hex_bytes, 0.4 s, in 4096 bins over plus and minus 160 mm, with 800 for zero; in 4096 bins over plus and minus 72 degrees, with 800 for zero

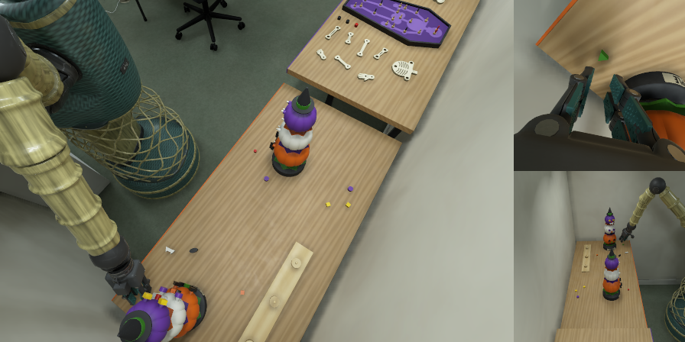R -370 876 -48, 4 88 -48, 100 0 8, 28. Base. Camera 947, -1 92 38, 100 1 0

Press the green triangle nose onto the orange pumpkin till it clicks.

7F77D87F77FE7BF802C0D800800800
